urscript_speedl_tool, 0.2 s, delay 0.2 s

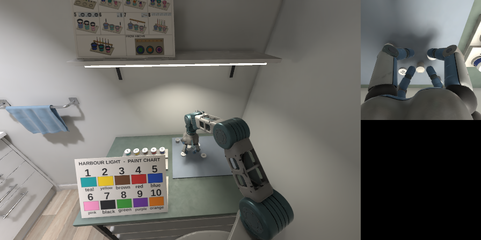R 65 682 597, 0 100 4, -75 -3 66, 50, tips 0 -35 157, 34 0 158, 0 34 157, -34 0 157. Base. Camera 1565, 0 59 81, 100 0 0

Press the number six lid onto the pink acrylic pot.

speedl(in_tool([-0.115, -0.142, 0.049, 0.04, 0.02, -0.01]), a=5)
rq_move(176)
set_thumb([0.000, 0.000, 0.000])
set_index([0.000, 0.000, 0.000])
set_middle([0.000, 0.000, 0.000])
set_ring([0.000, 0.000, 0.000])
set_base([0.000, 0.000, 0.00])
